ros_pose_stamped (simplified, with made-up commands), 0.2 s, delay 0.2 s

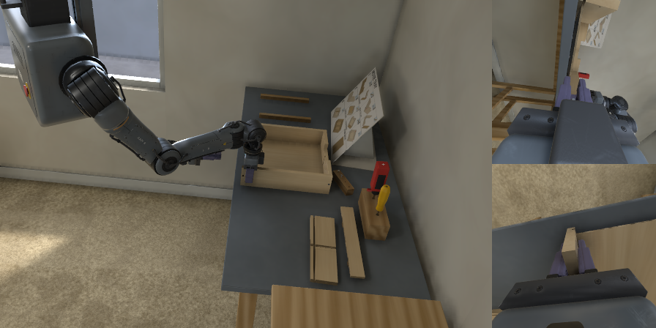R 588 -216 37, -1 0 -100, 58 81 0, 19. L 570 -11 15, 83 -56 3, -3 2 100, 16. Base. Camera -251 -1368 1192, 46 65 -61, 85 -53 8
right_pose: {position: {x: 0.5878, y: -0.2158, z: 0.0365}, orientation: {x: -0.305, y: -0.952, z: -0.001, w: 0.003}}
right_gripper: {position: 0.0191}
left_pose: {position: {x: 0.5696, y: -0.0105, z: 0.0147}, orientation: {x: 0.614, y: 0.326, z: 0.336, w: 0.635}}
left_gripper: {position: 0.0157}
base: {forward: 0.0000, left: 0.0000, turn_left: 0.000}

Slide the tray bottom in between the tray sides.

right_pose: {position: {x: 0.5897, y: -0.2057, z: 0.0365}, orientation: {x: -0.300, y: -0.954, z: -0.001, w: 0.003}}
right_gripper: {position: 0.0002}
left_pose: {position: {x: 0.5699, y: -0.0096, z: 0.0149}, orientation: {x: 0.615, y: 0.326, z: 0.336, w: 0.635}}
base: {forward: 0.0001, left: 0.0003, turn_left: 0.000}
